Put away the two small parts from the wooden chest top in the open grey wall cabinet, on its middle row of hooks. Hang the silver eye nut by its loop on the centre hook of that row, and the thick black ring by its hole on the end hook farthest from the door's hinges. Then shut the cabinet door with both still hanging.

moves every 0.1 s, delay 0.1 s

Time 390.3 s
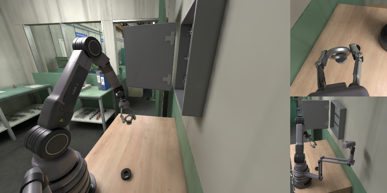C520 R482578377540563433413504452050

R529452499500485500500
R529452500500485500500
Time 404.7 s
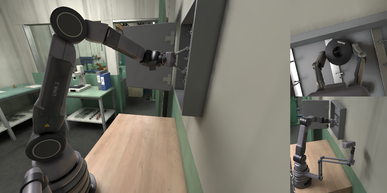C520 R544504348579502439498600500058

R501503499500500501500
hold
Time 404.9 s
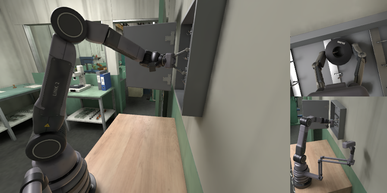C520 R544505348579502439498600500058

hold
R500500500500500500500
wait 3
R500500500500500500516
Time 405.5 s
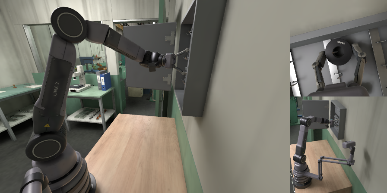C520 R544505348579502439497600499058

hold
hold
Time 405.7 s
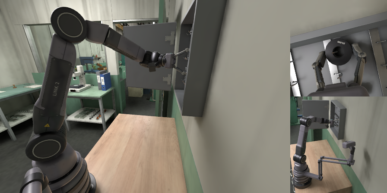C520 R544505348579502439497600499060

hold
hold
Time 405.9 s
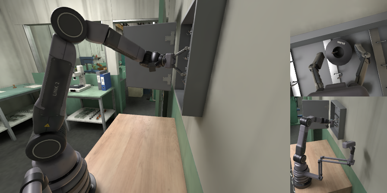C520 R544505348579502439497600499072

hold
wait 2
R487500505
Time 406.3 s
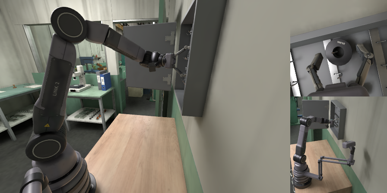C520 R544505348579502439497600499074

R474501512500500501500
R463502522501499503500
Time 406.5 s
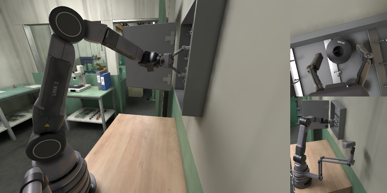C520 R540505349579502439497600499075

R459503530502499504460
R458505536503499505460
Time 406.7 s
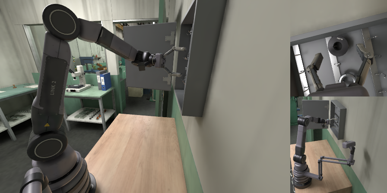C520 R532506354580504440495600500075

R459507539503498505460
R460508540503498505460
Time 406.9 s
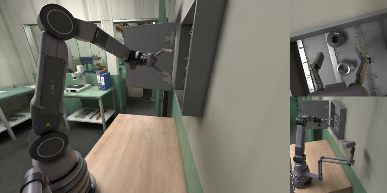C520 R523507362580509441491600503066

R460508540503498505460
R461509541503498505460
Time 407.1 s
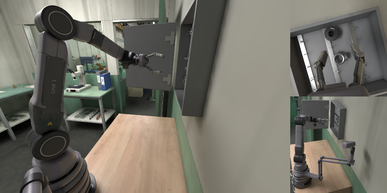C520 R515509370581513442488599504049

R461509541502498505460
R461509541502498505465
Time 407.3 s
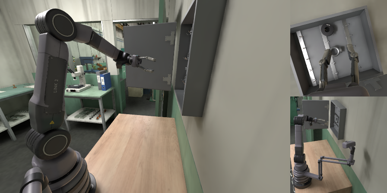C520 R507511378581517444484599506031

R461510540502497505500
R461511540503497504500
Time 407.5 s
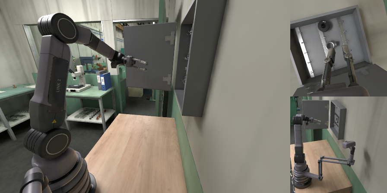C520 R498512387581520446480598507013

R461511540503498504500
R461511540502498504500
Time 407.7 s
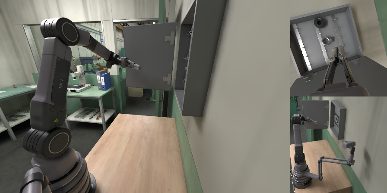C520 R490515395582524448477597509000

R461512540502497504500
R462513539502497504500
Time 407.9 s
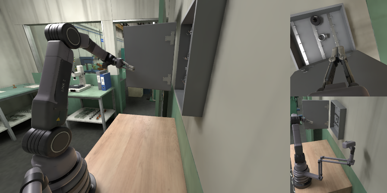C520 R482517403582527450474596510000

R462514540503497504500
R464515541503497504500
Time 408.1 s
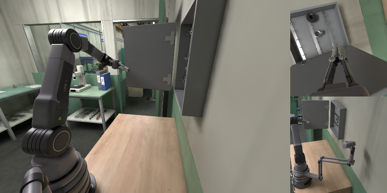C520 R474520412582530452471595511000

R467516543503497504500
R473518545503496504500
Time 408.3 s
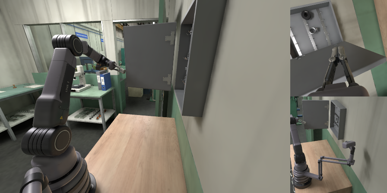C520 R466523420582534454468594512000

R481520547503496504500
R498522547503496505500
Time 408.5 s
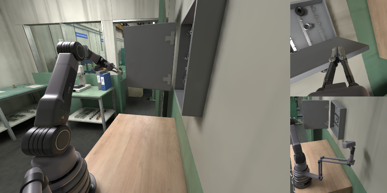C520 R461527430583537458465593513000

R516523541503496505500
R531519524503497504500
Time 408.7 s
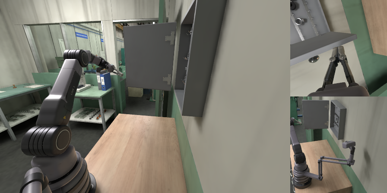C520 R461531440582541460461591514000

R538514507502498504500
R536508492502499504500
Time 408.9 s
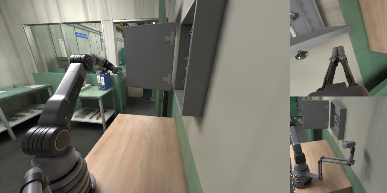C520 R468535444582544463458590515000

R527504485501500503500
R514501488
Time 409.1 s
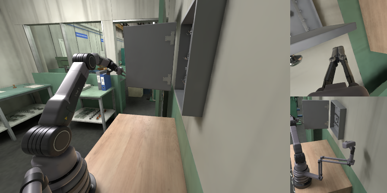C520 R475537441580547463456588516000

R505501496500500501500
hold
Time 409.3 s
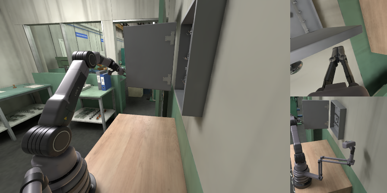C520 R478537439580547463455588516000

R500500500
R500500498
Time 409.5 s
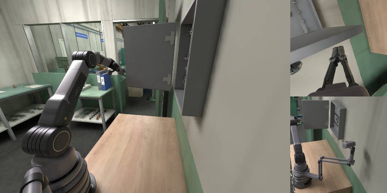C520 R478537440580548463455588516000

R502499490500501501500
R503499480500501502500
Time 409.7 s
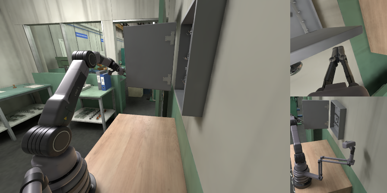C520 R478537439580548463455588516000

R499499469499501503500
R493499461499501503500
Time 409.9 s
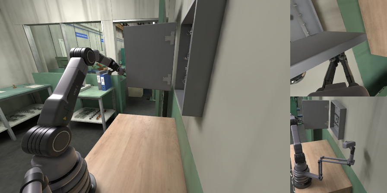C520 R478537434579549463453587516000

R492499454500502504500
R493499450500502504500
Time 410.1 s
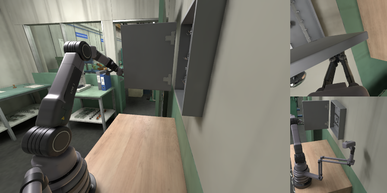C520 R477537425577551462452586516000

R498499449500502504500
R502499449500502503500
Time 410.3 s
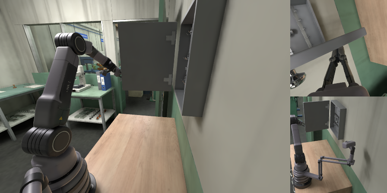C520 R476537415575553461449585517000

R506500449500502503500
R509500450499502503500
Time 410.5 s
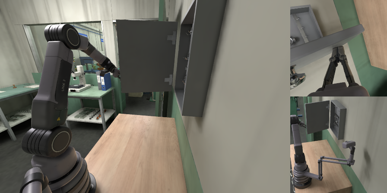C520 R477537404574554460448584517000

R514500452
R518499453500501502500
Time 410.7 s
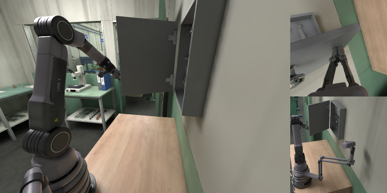C520 R479537394572556459446583517000

R523499454
R526499456500501501500
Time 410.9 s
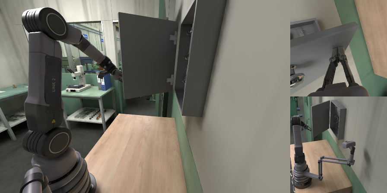C520 R483537384571557459445582518000

R529500459500501501500
R532500462500501501500
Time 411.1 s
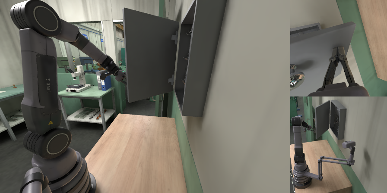C520 R489537375571557458445582518000

R535500465
R536500469500501500500
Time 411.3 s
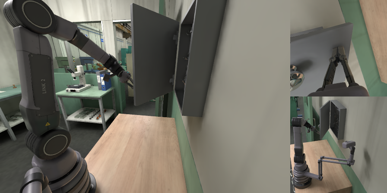C520 R496537367570558458445581519000

R535500474
R534500479
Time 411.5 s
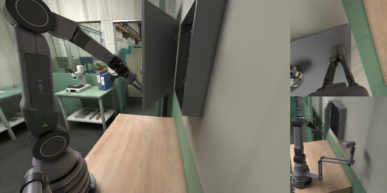C520 R503537361570557457445581519000

R532500483
R530500486500500499500
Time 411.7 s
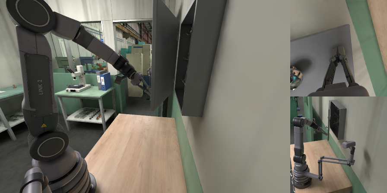C520 R510537357570557457445581519000

R528500489
R525500491
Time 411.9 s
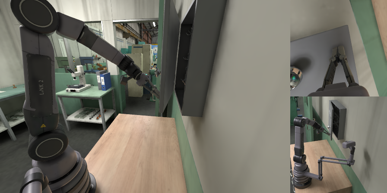C520 R517537354570557457445582519000

R521499493
R518500495500500499500
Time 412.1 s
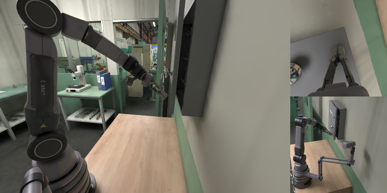C520 R522537352570557457445582519000

R514500497
R511501498
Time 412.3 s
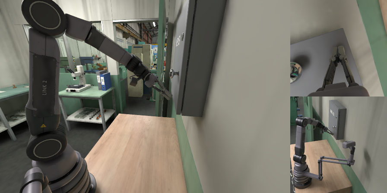C520 R525537351571556457446582519000

R506500499
hold
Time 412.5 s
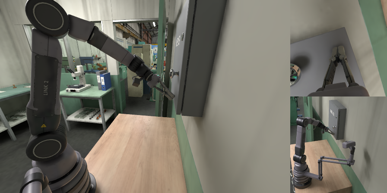C520 R527537351571556457446582519000

hold
R489499501500500500540
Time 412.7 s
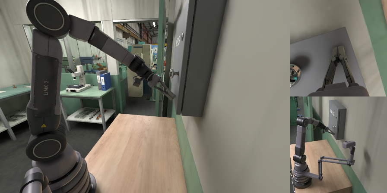C520 R527537351571556457446582519000

R477497503500500500540
R471496505500500500540
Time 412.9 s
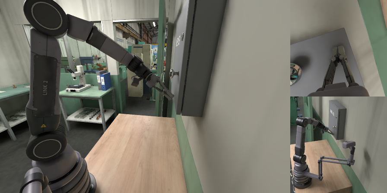C520 R525536351571556457446582519000

R470497505500500500540
R470497505500500500540
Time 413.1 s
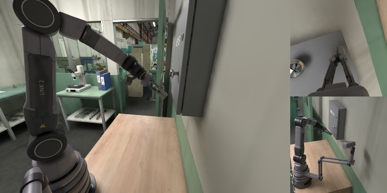C520 R518536352571556457446582519000

R471496505500500500540
R475497504500500500540
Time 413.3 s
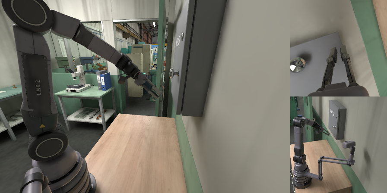C520 R512535353571556457446582519013

R480498503500500500540
R489499502500500501540
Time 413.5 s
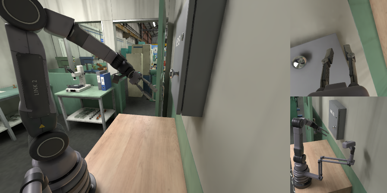C520 R507534354571556457446582519030

R496500500500500501540
R499500500500500500540
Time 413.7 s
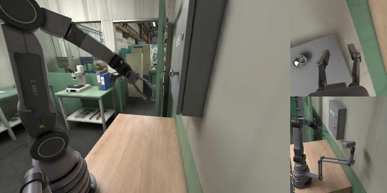C520 R505534354571557457446582519048

R500500500500500500540
hold
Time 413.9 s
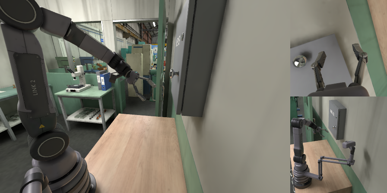C520 R505534354571556457446582519066

hold
hold
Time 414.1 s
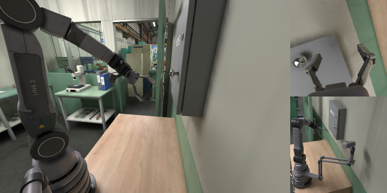C520 R505534354571557457446582519083

hold
hold
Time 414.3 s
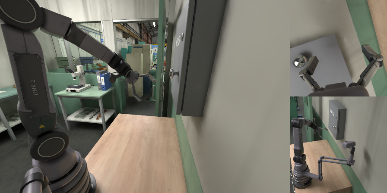C520 R505534354571557457446582519092

hold
hold
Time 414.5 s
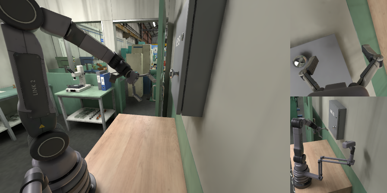C520 R505534354571557457446582519092

hold
hold
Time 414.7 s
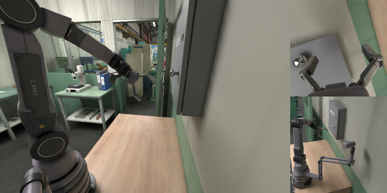C520 R505534354571557457446582519092

hold
hold
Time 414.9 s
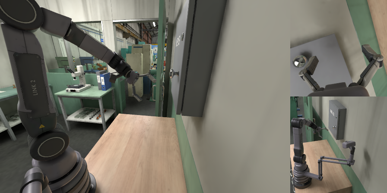C520 R505534354571557457446582519092

hold
hold
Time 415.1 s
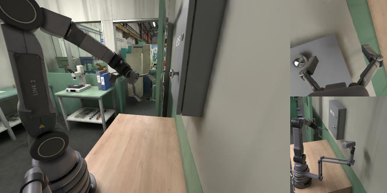C520 R505534354571557457446582519092

done
